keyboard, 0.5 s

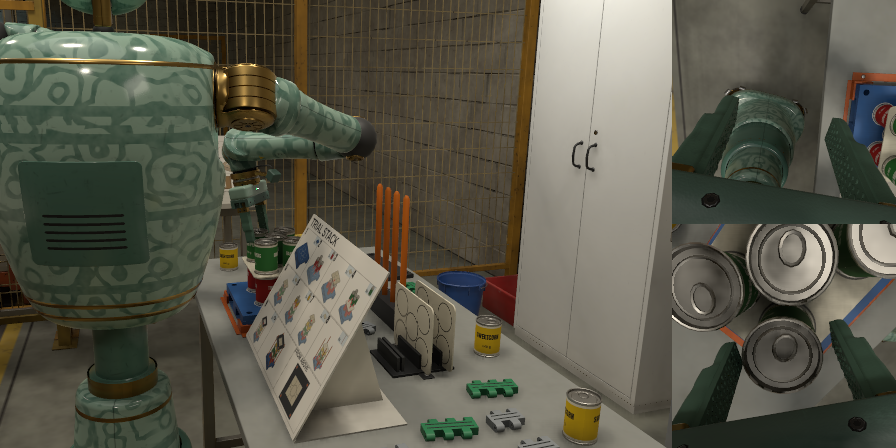R -182 383 1487, 20 98 -7, -33 0 -94, 66. L -452 188 1479, -3 98 21, 99 0 14, 66. Base. Camera 563, 0 23 97, 100 -1 0

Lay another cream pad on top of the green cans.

R> a3 r96 w34
